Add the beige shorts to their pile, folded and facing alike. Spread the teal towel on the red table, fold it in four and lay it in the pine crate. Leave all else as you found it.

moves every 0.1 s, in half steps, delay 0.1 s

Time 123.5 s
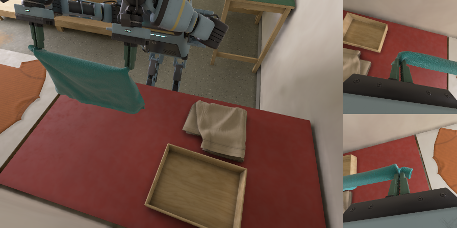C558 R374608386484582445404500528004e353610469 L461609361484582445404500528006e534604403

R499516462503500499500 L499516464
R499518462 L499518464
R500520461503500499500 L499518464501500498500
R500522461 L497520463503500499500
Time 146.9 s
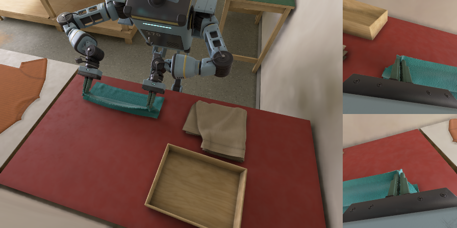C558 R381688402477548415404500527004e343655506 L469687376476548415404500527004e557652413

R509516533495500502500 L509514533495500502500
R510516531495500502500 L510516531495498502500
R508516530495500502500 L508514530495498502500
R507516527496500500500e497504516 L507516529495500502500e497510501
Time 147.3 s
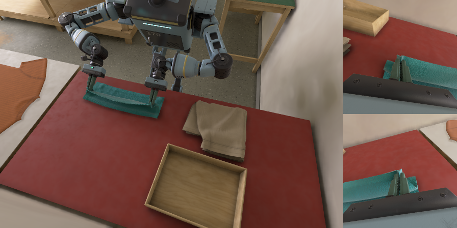C558 R383691409476544414404500527004e342658510 L471690383476544413404500527004e558656414

R506516525496500500500e498504514 L508516526496500500500
R507514523495500502500e499508513 L507514523495500502500
R505516522495500502500e499508513 L505514522495500502500
R506514520495500502500 L504512520495500502500
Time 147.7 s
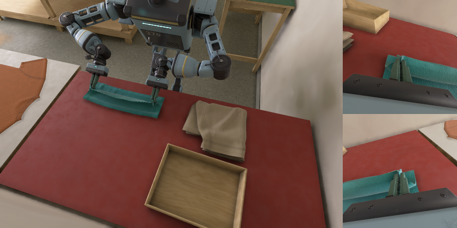C558 R385694414475541412404500527004e342659513 L472693389475540412404500527004e557658414

R505512518495500502500 L505512518
R504512515496500500500 L504514515497500501500
R503510512497500501500 L503512512495500502500
R501508507 L503506508497500501500
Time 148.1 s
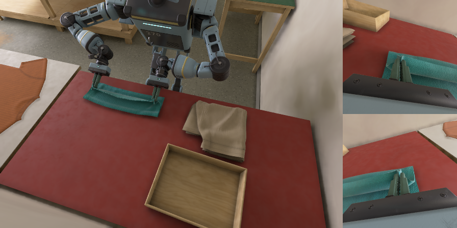C558 R386697418475538411404500527004e342661515 L473696392475537411404500527004e557661415

L501502503
hold
hold
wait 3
R502504505496500500500 L502504505497500501500
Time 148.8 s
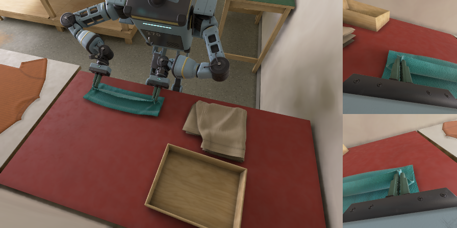C558 R386697418475538411404500527004e342661515 L473696392475537411404500527004e557661415

R503510508492500503500 L504510511492500503500
R503514512489500504500 L504514515489500504500
R504514515488500503500 L503514517489500504500
R503516517486500502500 L505516518488500503500
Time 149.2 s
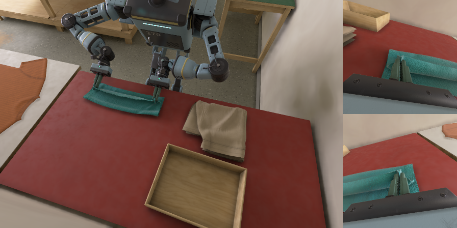C558 R386699420474532409404500527004e342664517 L474699395474532409404500527004e556665415

R503516517485500504500 L508514517485500504500e492516503
R502514514487500505500 L507514514487500505500
R502510510490500502500 L503510512491500505500
R502506505 L503506508
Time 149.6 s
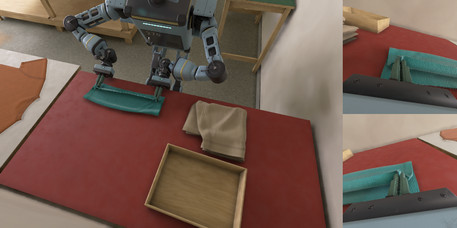C558 R387702423474522406404500527004e343667519 L475702398473522406404500527004e555668416

R501504503
L500500500500500500500
hold
hold
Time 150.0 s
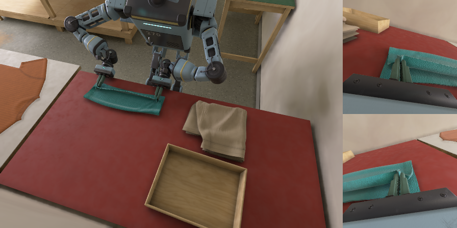C558 R387703423474521406404501527004e343668519 L475702399473521406404500527004e555669416

hold
hold
hold
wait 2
R497500503499500502510 L504500500500500500510
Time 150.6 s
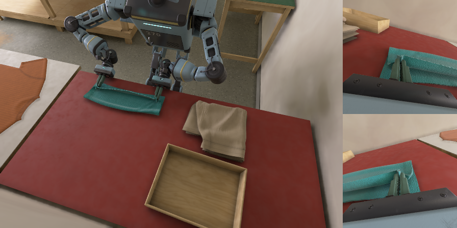C558 R387703423474521406404501527004e343668519 L475702399473521406404500527004e555669416

R492500503501500503519 L508500497498500499519
R491500505 L510500498
R492498503500500500509 L509500500500500500512
R491498505 L511500500
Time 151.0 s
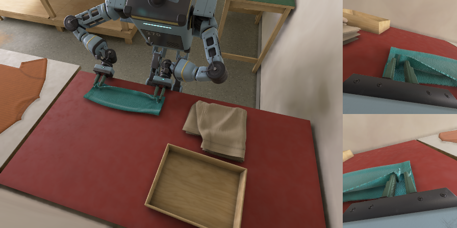C558 R385703424474521406404500527032e342667521 L477702398473520406404500527033e557668416

R490496507500500500508 L511498500500500500508
R490496507 L511498500
R491496509503500499500 L510496502
R492494514505500498500 L511496509503500499500
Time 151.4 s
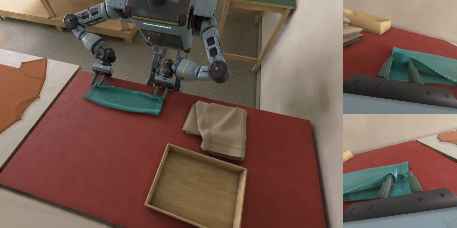C558 R383702426474521406404500527040e341665523 L480701399473521406404500527041e559668417

R492492518507500499504 L515494516503500497504e507492499
R492492523507500499500 L517494521505500498500e507492499
R491490525507500499500 L519492522
R490490522508500497500 L517490516505500498500
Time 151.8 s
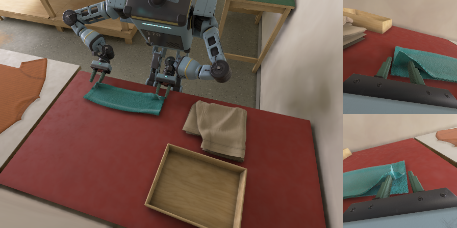C558 R382700431474527407404499527044e340661529 L483700403473524407404500527045e561667417

R489488515510494498503 L516490509508500497500
R486486507515484500500 L517486501515498496500
R481484503519474502500 L517482497520498494503
R480480500519470502500 L519476493523500493500e532460501
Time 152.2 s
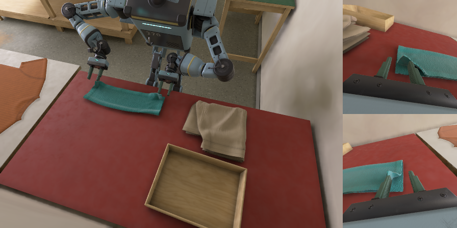C558 R379697433484537408401497516047e339654538 L487697404475534409404501527048e566663417

R478478499519468502500 L521474492523500493500e534454502
R481478498517470501500 L521474492523500493500
R484478497517474501500 L519476491520500494500
R485480495517476501500 L519476491520500496500
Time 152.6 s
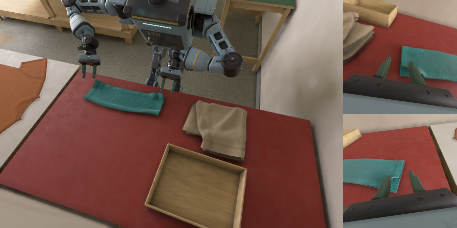C558 R374693432503548412400495494047e340647547 L491691402477550416404501527048e573655418

R487482494515478500500 L519476491518500495500
R486484496513478499500 L519476491516500494500
R486486496513478499503 L523476493518500495503
R489486495515476500500 L526474492518500495500
